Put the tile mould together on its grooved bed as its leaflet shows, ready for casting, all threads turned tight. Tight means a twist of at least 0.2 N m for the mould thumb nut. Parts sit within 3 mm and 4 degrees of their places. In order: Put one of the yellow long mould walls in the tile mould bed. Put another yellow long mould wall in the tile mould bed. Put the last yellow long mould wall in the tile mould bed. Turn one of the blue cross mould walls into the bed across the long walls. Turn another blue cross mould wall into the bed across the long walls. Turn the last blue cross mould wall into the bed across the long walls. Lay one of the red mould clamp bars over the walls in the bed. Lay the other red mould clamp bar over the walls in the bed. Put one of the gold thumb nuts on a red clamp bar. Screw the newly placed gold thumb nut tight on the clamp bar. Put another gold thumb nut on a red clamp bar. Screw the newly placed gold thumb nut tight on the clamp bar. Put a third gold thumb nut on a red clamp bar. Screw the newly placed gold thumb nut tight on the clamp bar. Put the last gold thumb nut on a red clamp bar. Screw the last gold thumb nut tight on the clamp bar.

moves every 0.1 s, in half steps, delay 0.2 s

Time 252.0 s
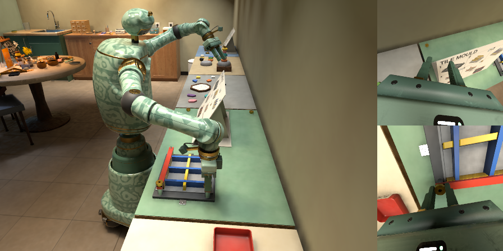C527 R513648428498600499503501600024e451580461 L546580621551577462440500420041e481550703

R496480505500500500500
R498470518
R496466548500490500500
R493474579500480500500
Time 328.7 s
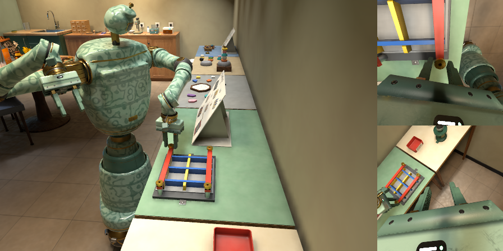C527 R408580438542576451424500434046e321571476 L478646495500600500403500526035e492575564

L500498500500396500500
L500498500500396500500
L500500502500396500500
L500500502500396500500
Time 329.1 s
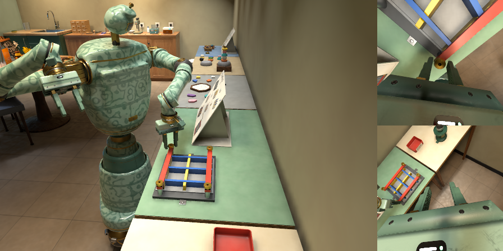C527 R408580438542576451424500434046e321571476 L478646495499600500414500449035e493576564

L500500502500396500500
L500498500500396500500
L500498500500396500500e502516502
L498500502500396500500
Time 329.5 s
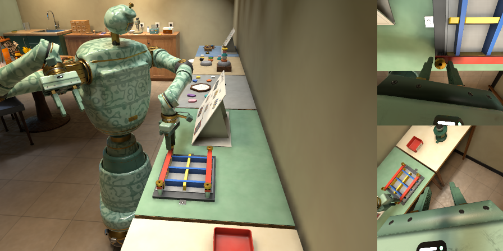C527 R408580438542576451424500434046e321571476 L478646495499600500476500403035e493578565

L500500502500396500500
L500498500502398500500
L498500500502416500500
L498500502500442500484
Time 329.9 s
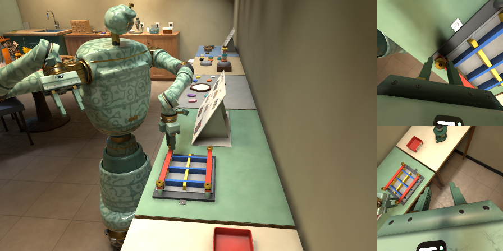C527 R408580438542576451424500434046e321571476 L478646495499600500552500415035e494581565

L500498502500490500500
L498498502500538500500
L498498502500574500500
L498498502500594500493
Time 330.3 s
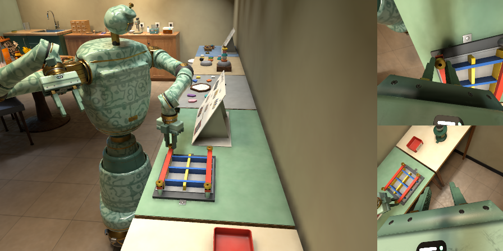C527 R408580438542576451424500434046e321571476 L478646495499600500582501442025e493582565

L498498502500602500500
L498498502500606500500
L498498502500604500500
L498498502500602500500
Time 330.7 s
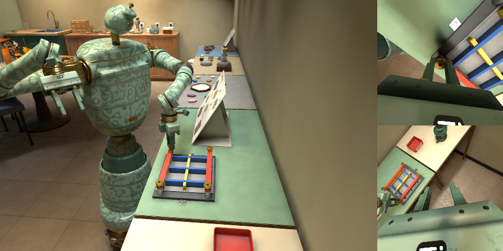C527 R408580438542576451424500434046e321571476 L478646495499600500530500405025e493580565

L498498502500604500500
L498498502500604500500
L498498502500604500500
L498498502500602500500
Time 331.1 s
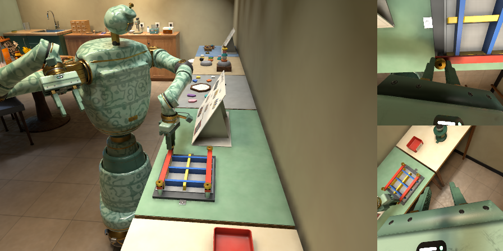C527 R408580438542576451424500434046e321571476 L478646495499600500454500411025e493577564

L498498502500602500500
L498498502500602500500
L498498502500602500500
L498498502500604500500
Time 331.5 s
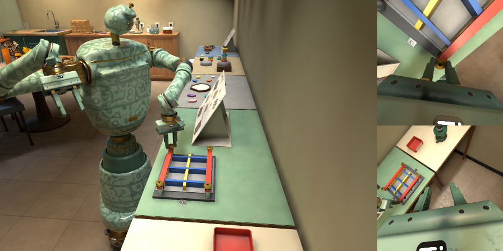C527 R408580438542576451424500434046e321571476 L478646495500600500405500470025e492575564

L498498502500604500500
L498498502500602500500
L498496502500602500500
L498496502500604500500
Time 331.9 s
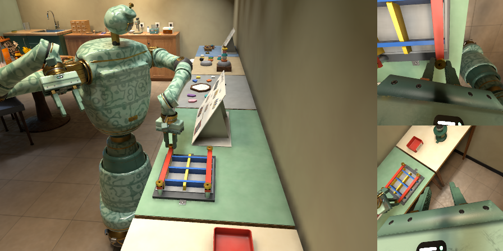C527 R408580438542576451424500434046e321571476 L478646495500600500412500547025e492574564

L498496502500602500500
L498496502500602500500
L498496502500604500500
L498496502500602500500
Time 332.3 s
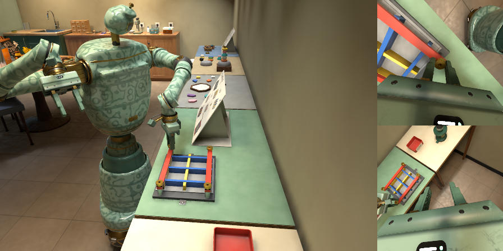C527 R408580438542576451424500434046e321571476 L478646495500600500470500595025e492573564

L498496502500602500500
L498496502500600500500
L498496502500584500500
L498496502500562500500
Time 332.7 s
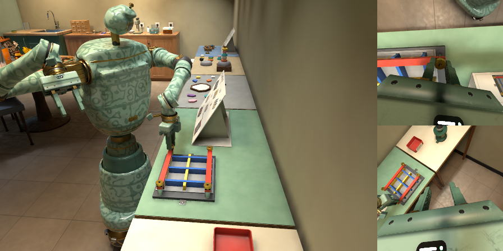C527 R408580438542576451424500434046e321571476 L478646495500600500547500588025e492572563

L498496502500534500500
hold
hold
L498498502500482500510
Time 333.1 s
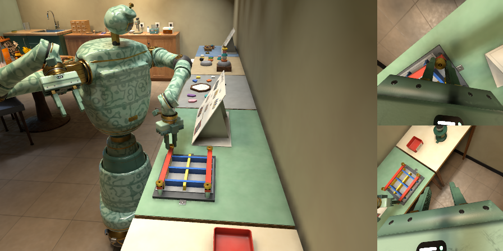C527 R408580438542576451424500434046e321571476 L478646495500600500582501557025e491571563

L498498502500462500500
L498498502500432500500e502508500
L500498500500408500500
L500500500500398500500
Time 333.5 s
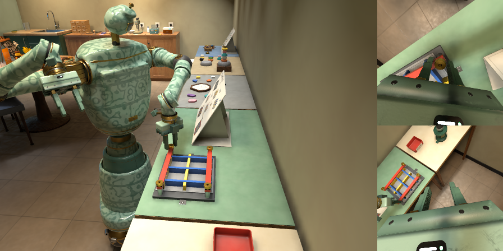C527 R408580438542576451424500434046e321571476 L478646495500600500574500567035e491571563

L500500500500396500500
L500498502500396500500
L500498502500396500500
L500500502500396500500
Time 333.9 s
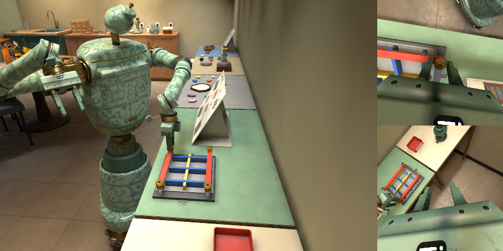C527 R408580438542576451424500434046e321571476 L478646495500600500509500600035e492573563

L498500500500396500500
L498498500498396500500
L500498500498396500500
L500498502500396500500
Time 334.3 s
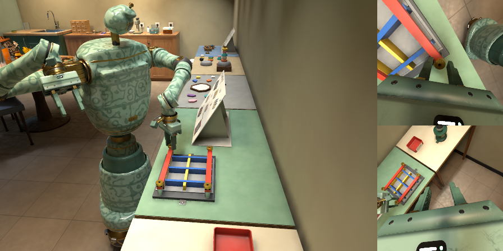C527 R408580438542576451424500434046e321571476 L478646495499600501435499576035e492574563

L500500502500396500500
L500500500500396500500
L498500500500396500500
L498498500500396500500e502514502
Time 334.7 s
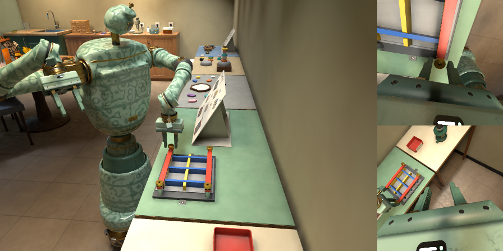C527 R408580438542576451424500434046e321571476 L478646495499600500400499507035e493575564

L500498502500396500500
L500500502500396500500
L500500500500396500500
L500498500502396500500
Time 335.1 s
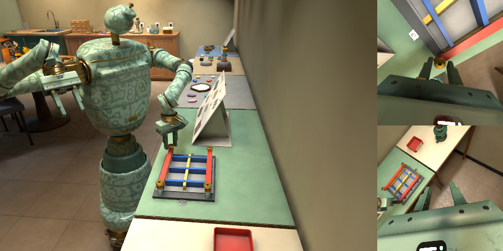C527 R408580438542576451424500434046e321571476 L478646495499600500426499433035e493577564

L500498502500396500500
L500500502500396500500
L500500502500396500500
L498498500500396500500
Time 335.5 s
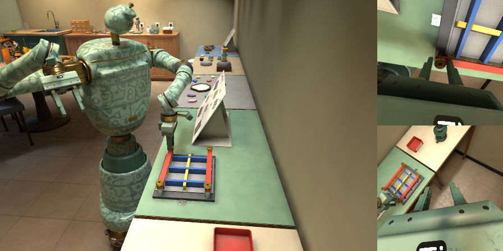C527 R408580438542576451424500434046e321571476 L478646495500600500496500400035e493579565

L498498500500400500500
L500500502500416500500
L500500502500442500483
L500500502500490500500
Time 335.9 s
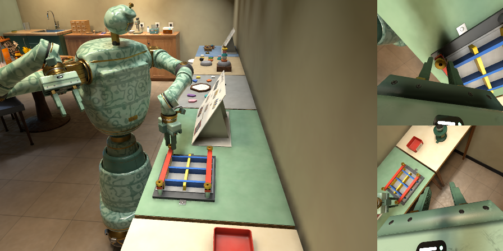C527 R408580438542576451424500434046e321571476 L478646495500600500568500426035e493581565

L498498500500538500500
L498498500500574500500
L498498500500594500500
L498498500500602500500
